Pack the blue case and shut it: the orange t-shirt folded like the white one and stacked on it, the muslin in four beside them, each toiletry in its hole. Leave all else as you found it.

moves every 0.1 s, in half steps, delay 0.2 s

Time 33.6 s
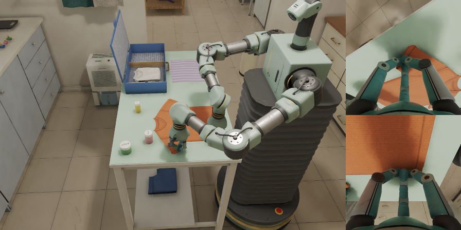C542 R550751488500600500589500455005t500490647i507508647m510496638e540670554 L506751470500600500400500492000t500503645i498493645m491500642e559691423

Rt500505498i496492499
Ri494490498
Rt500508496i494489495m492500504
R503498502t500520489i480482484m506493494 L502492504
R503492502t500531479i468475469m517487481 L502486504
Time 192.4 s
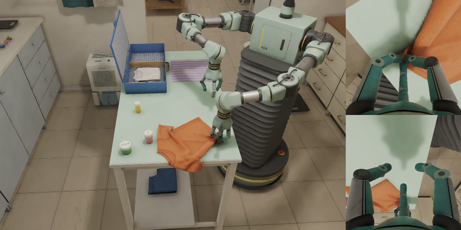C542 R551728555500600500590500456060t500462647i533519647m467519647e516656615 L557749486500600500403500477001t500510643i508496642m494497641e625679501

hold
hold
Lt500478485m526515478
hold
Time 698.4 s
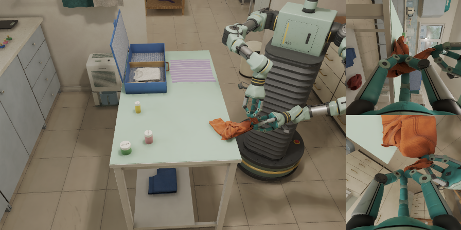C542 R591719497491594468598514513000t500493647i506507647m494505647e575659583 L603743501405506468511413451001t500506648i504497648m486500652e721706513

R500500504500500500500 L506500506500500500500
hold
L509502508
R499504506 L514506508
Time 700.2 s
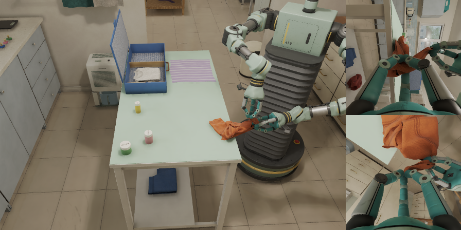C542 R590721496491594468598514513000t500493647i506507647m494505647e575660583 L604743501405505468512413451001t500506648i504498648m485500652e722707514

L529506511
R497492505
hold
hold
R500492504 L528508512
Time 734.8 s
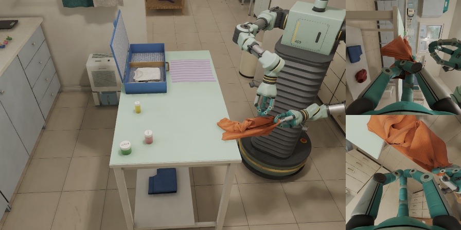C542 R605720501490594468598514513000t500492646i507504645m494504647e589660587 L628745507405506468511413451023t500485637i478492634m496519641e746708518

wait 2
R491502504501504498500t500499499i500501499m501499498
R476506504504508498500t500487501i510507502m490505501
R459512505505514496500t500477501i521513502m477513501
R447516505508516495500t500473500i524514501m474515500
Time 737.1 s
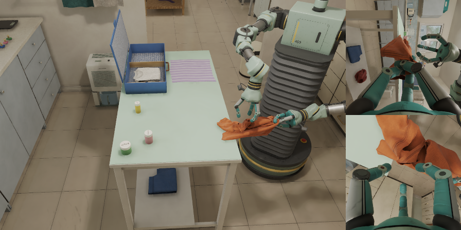C542 R589726502491597477600508496060t500462646i533519646m467519646e590663586 L627745507405506468511413451023t500485637i477492634m496519641e745708518

R489526503501494503500
R486534503498492503500 Lt500489489
R483540504498492503500
R485544505498492503500
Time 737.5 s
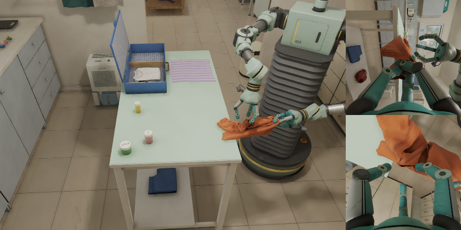C542 R587729502491597477600509498060t500462646i533519646m467519646e590665586 L627745507405506468511413451023t500486638i477492634m497520640e745708518

R486546503498492503500
R489548503499492502500 Lt500490490
R493546500
R496544500
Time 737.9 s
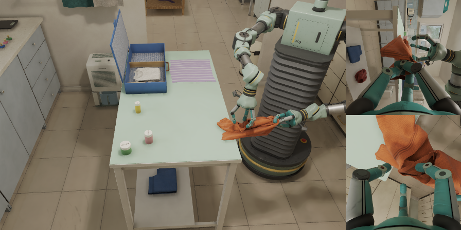C542 R584737502490597476599510502060t500462646i533519646m467519646e590670587 L627745507405506468511413451024t500485637i477492634m496520641e745708518

R498538499
R501532498
R503520499
hold
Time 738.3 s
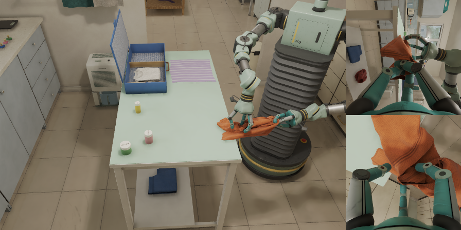C542 R583745501491597476599510504060t500462646i533519646m467519646e592675586 L627745507405506468511413451023t500485637i477492634m497520641e745708518

hold
Lt500489489
hold
hold
Lt500490490
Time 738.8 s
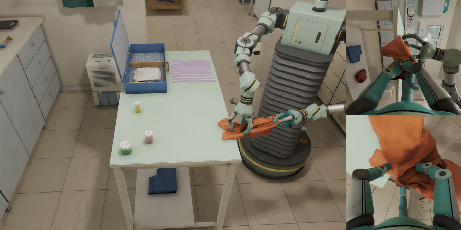C542 R583747501491597476599510504060t500462646i533519646m467519646e593677585 L627745507405506468511413451024t500485637i477492634m497520641e745708518

hold
Rt500504500i496498500m504498500
hold
Rt500504500i496498500m504498500
Rt500504500i496498500m504498500
Rt500504500i496498500m504498500
Rt500504500i496497500m504498500
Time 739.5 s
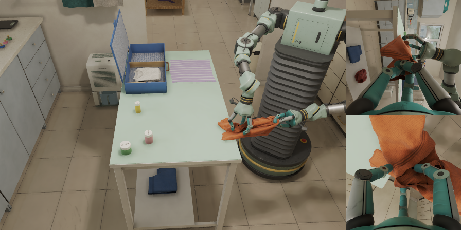C542 R583747501491597476599510504052t500466646i530518646m471517646e593677585 L627745507405506468511413451023t500485637i477492634m497520641e745708518

Rt500504500i496497500m504498500 Lt500489489
Rt500504500i496497500m504498500
Rt500504500i496497500m504498500
Rt500504500i496497500m504498500 Lt500490490
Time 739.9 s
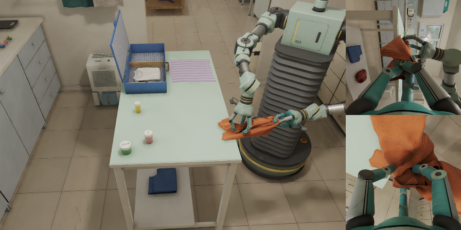C542 R583747501491597476599510504042t500471646i526515647m476514646e593677585 L627745507405506468511413451024t500485637i477492634m497520640e745708518

Rt500504500i495498500m504498500
Rt500504500i495498500m504497500
Rt500504500i495497499m504497500
Rt500504500i495497499m504497500
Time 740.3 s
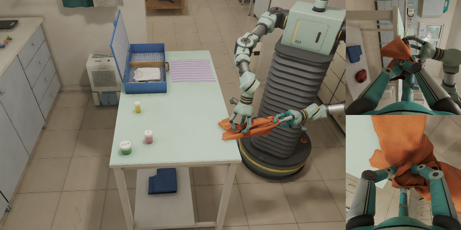C542 R583747501491597476599510504033t500476646i523513647m480512647e593677585 L627745507405506468511413451024t500485637i477492634m497520640e745708518

Rt500504500i495497499m504498500
Rt500504500i495498500m505498500
Rt500504500i495498500m505497500
Rt500504500i495498500m505497500 Lt500489489
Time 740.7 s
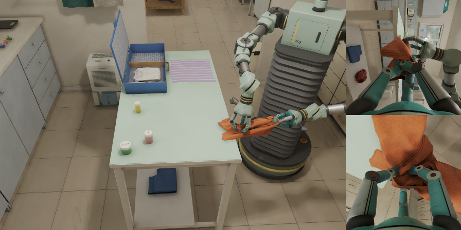C542 R583747501491597476599510504023t500481646i519510647m484509647e593677585 L627745507405506468511413451023t500485638i477492634m497520640e745708518

Rt500505500i494497499m505497499
Rt500505500i494497499m505496499 Lt500490490
Rt500505500i494497499m505496499
Rt500505500i494497499m505497500
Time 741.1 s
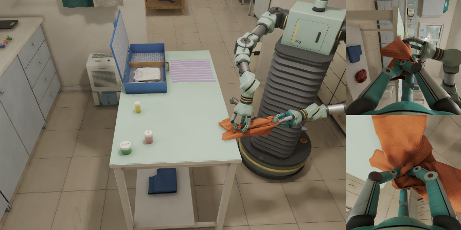C542 R583747501491597476599510504014t500486647i515509647m489507647e593677585 L627745507405506468511413451024t500485637i477492634m497520640e745708518

Rt500506499i494497499m505497499
Rt500506499i493496499m506496499
Rt500507499i497499498m507495498
Rt500504498i493497497m506496497
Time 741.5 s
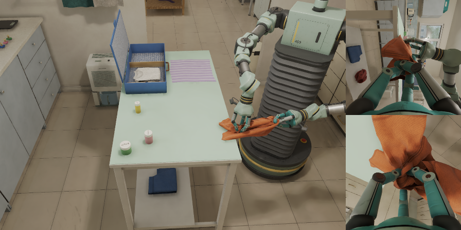C542 R583747501491597476599510504008t500490647i513507648m491506648e593677585 L627745507405506468511413451024t500485637i477492634m497520640e745708518

Rt500509496i488493494m511493494
Rt500512494i484491492m515490491
Ri484491491m515490490 Lt500489489
Rt500512494
Lt500490490
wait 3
R502484504t500519489i475486484m523485483
R501472506t500528481i465480471m534479469
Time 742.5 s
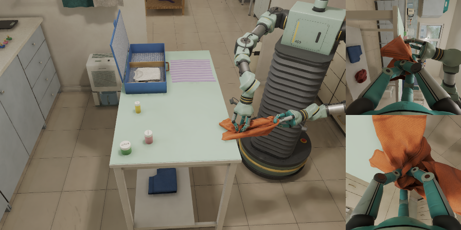C542 R583747501491597476599510504006t500491648i512506648m493506648e593677585 L627745507405506468511413451024t500485637i477492634m497520640e745708518

R500460507t500532476i461478463m538477461
R500458507t500532476 L510494504
R500456507
R500456507
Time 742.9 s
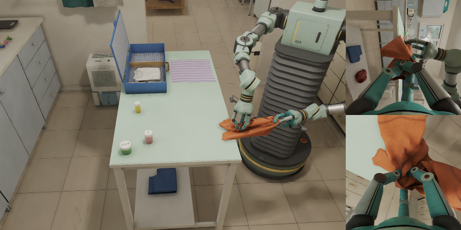C542 R582744501491597476599511504004t500492647i511506647m494506648e592675585 L627745507405506468511413451024t500485637i477493634m497520640e745708518

R500458507 Lm537499471
R500458507
R500470507
hold
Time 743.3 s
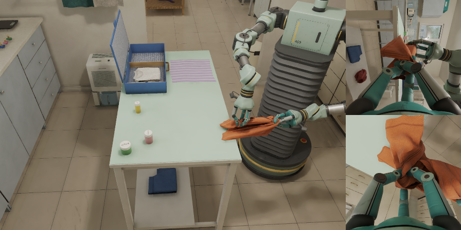C542 R582737501491597476599511504003t500492647i511506647m494506647e590671586 L627745507405506468511413451024t500485637i477493634m497520640e745708518

hold
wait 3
Lt500496495i494520487m531500477
Lt500522509i516506506m506486499
Lt500555513i552487517m470465510
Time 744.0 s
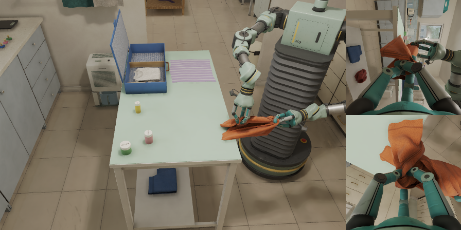C542 R581735502491597476599510504003t500492647i511506647m494506647e589669587 L627745507405506468511413451024t500485637i477493634m497520640e745708518

Lt500575510i574473514m447448507
Lt500570502i573470505m452452500
Li545481496m465470494
Lt500513497i519493496m487488496
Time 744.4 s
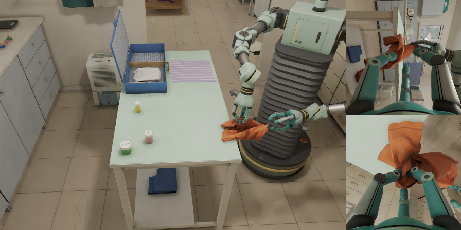C542 R582734502491597476599511504003t500492647i511506647m494506647e589669587 L629745507405506468511413451069t500547650i530478651m461483651e746708518

Lt500501499i505499499m498497499
Lt500498500m501501501
Li499501500
hold
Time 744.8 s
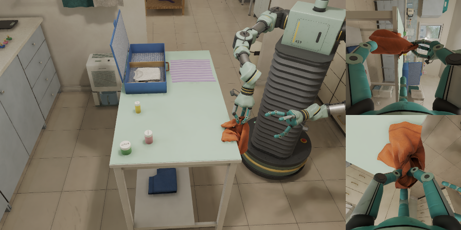C542 R582735502491597476599511504003t500492647i511506647m494506647e590669587 L629745507405506468511413451122t500569646i560465646m440465646e746708518

hold
hold
hold
hold
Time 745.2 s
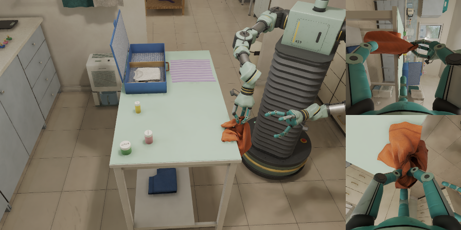C542 R582735502491597476599511504003t500492647i511506647m494506647e590669587 L629745507405505468511413451120t500568646i559466646m441465647e746708518

R502496504
hold
hold
hold
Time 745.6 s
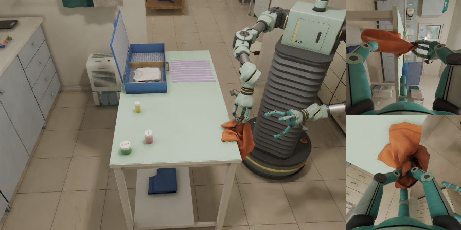C542 R582735502491597476599511504003t500492647i511506647m494506647e590669587 L628745507405505468511413451120t500568646i559466646m441465647e746708518

hold
hold
hold
hold
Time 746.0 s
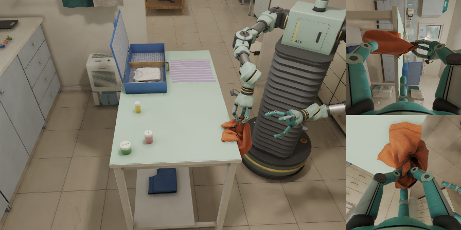C542 R582734502491597476599511504003t500492647i511506647m494506647e590669587 L628745507405505468511413451120t500568646i559466646m441465647e746708518

hold
R497486505499500502500 L510496499501502498500
R491476506498500503500 L521496497
R486464508495500504500 L532494494500504496500
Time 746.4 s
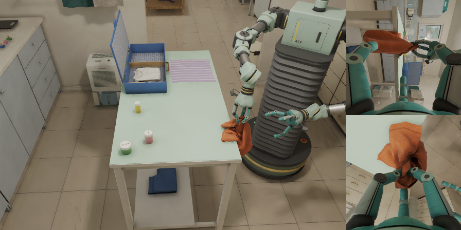C542 R582734502491597476599511504003t500492647i511505647m494506647e590669587 L628745507405505468511413451120t500568646i559466646m441465647e746708518

R485458509493500503500 L538492493500506496500
R482450510492500505500 L538488493500506496500
R478444510492500505500 L536484492502508497500e531468489
R478440510491500506500 L525480490502510497500
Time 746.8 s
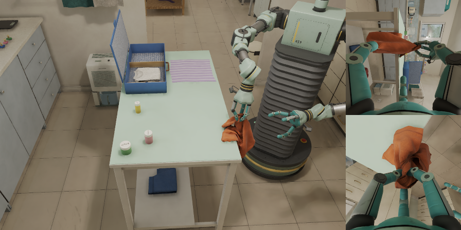C542 R580729502489596473599513504003t500492647i511505647m494506647e588667589 L633744506405508471508414450120t500568646i559466646m441465647e750706517

R473438509491502506500 L517478487500512496500
R473436509490500505500 L508474486500512496500
R472434511490500505500 L504470486500514496500
R472434511490500505500 L501462487500514496500
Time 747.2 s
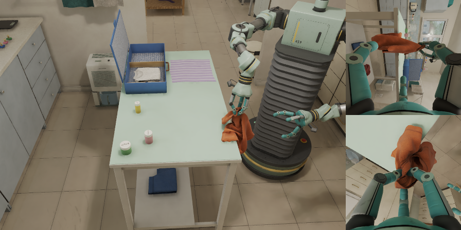C542 R575720503485594469599516503003t500492647i511505647m494506647e584662592 L637742504403510476504414449120t500568646i559466646m441465647e755701515

R474434512491500506500 L501456487499516497500
R475436510491500506500 L502452489499516497500
R478440510492500505500i461479464 L502450489499514497500
R478444510492500505500 L503452492501514498500
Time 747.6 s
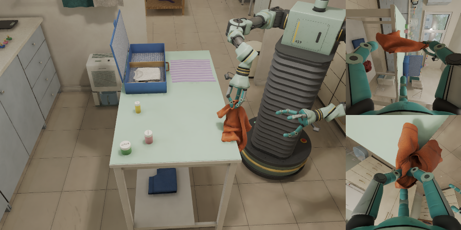C542 R571710504482592464598520502003t500492647i511505647m494505647e581656596 L638736502402512484498414449120t500568646i559466646m441466647e757695513

R480450509492500505500 L501452494501512498500
R483454508492500505500 L500456496501510498500
R486462508 L500460496499508497500
R490474505496500502500 L501472498
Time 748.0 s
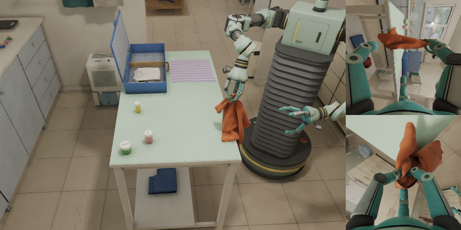C542 R567701505480589460597522501003t500492647i511505647m494505647e579652599 L638729500401513491493414449120t500568646i559466646m441466647e759690512

R495484504
L501492503500502500500
hold
hold
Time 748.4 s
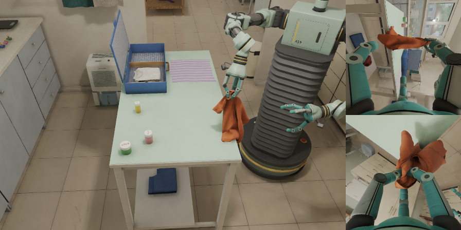C542 R565698505479588458597524501003t500492647i511505647m494505648e578650601 L638725499401514494491414450120t500568646i559466646m441466647e759686511

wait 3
L500496504
R500496504 L499496506
hold
L499496506
R500498504
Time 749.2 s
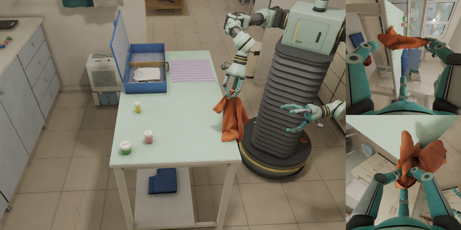C542 R565697505479588458597524501003t500492647i511505647m494505648e578650601 L638725499401514495491414449120t500568646i559466646m441466647e759685511

hold
hold
hold
R502496504
R504496505m537477462 B501501499
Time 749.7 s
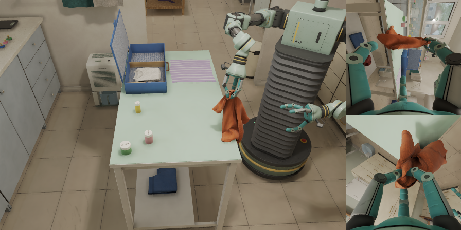C542 R565698506479588458597524501003t500492647i511505647m494505648e578650601 L638725499401514495491414449120t500568646i559466646m441466647e759685511

B502501498
R505496508 B503502498
R505496508 B504502498
R506496509 B505503498
R508496510500498500500 B505503497
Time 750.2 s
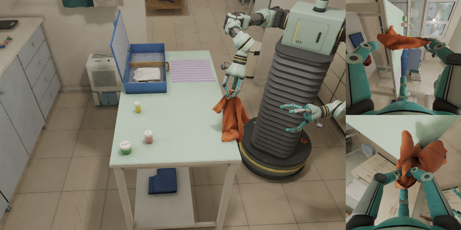C542 R565698506479588458597524500003t500492647i511505647m494505648e577650601 L637725499401514495490414449120t500568646i559466646m441466647e758685510

R509498512 B505503497
R510496514 B506503496
R512496515498498499500 B507504496
R512496515 B508505496
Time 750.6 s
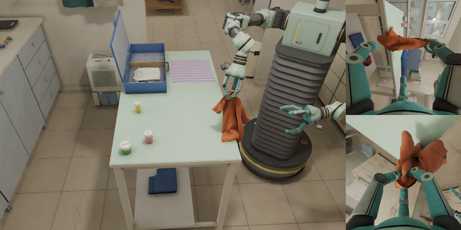C542 R565698505478588458597524500003t500492647i511505647m494505648e576650601 L636725497401514496490414449120t500568646i559466646m441466647e757685507

R512498515500496500500 B508505495
R514498516 B509505495
R514496518500496500500 B510505495
R514496518 B510506494
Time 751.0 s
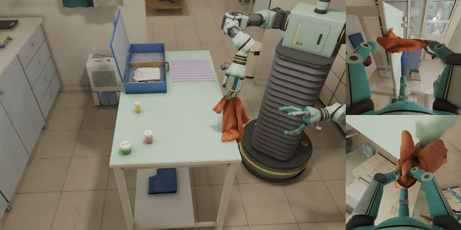C542 R565698505479588458597523500003t500492647i511505647m494505648e574650601 L634725494401514497489414450120t500568646i559466646m441466647e756685503

R514496518500496500500 B510506493
R516496519 B511506493
R518496521500496500500 B512506494
R518498521 B512507493
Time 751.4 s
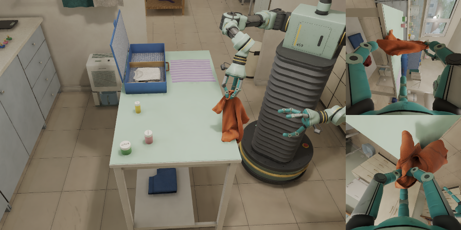C542 R564698505479588458597523500003t500492647i511505647m494505648e572650601 L631725491401514499488414450120t500568646i559466646m441466647e753685497

R520498522500496500500 B512507493
R520496522500496500500 B513508492
R520496524500496500500 B513508492
R521496523500496500500 B514508492
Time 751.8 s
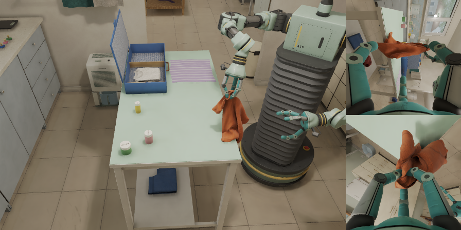C542 R564698505478588458597524500003t500492647i511505647m494505648e570649600 L628725486401514501487414450120t500568646i559466646m441466647e750685490

R521496523500496500500 B514508492
R520496524500496500500 B515508492
R520496524500496500500 B515508492
R522496525500494500500 B515508491
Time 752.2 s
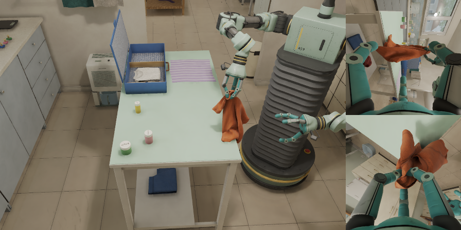C542 R564697505478588458597524500003t500492647i511505647m494505648e567649600 L625725481401514503486414450120t500568646i559466646m441466647e746685482

R522496525 B515509491
R524496526500496500500 B515509491
R524496526500496500500 B515509491
R524498526500494500500 B515509491
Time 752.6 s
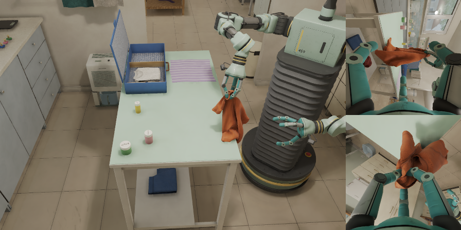C542 R564697505478588458597524500003t500492647i511505647m494505648e565649599 L620725476401514506485414451120t500568646i559466646m441466647e742685474

R523498528 B516509491
R524498526500494500500 B516509491
R524498526 B516509491
R524496526501496498500 B516509491
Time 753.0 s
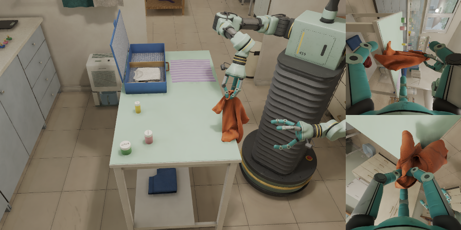C542 R564697505478588458597524500003t500492647i511505647m494505648e563649599 L616725471401514508484414451120t500568646i559466646m441466647e738685465

R524496526500496500500 B516509490
R524496526500494500500 B515509490
R524498526500494500500 B515509491
R524496526 B515508492
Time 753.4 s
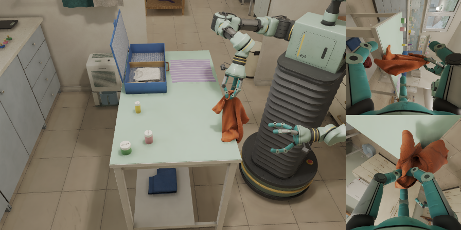C542 R564697504478588458597524499003t500492647i511505647m494505648e561649598 L611725465402514511482414452120t500568646i559466646m441466647e732685457

R525496525500496500500 B515508491
R522496525500496500500 B515508491
R522498525500494500500 B515509491
R520496524 B515509492
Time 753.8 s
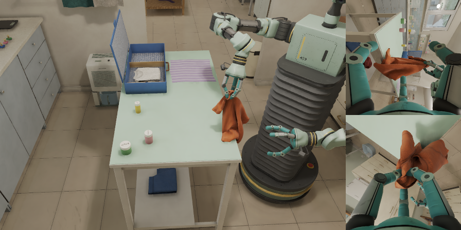C542 R564697505478588458597524500003t500492647i511505647m494505648e559649598 L606725461402514514481414452120t500568646i559466646m441466647e727685449

R523496524500496500500 B514508492
R521496523500496500500 B514508492
R520496524500496500500 B513508492
R520496522500496500500 B513507492
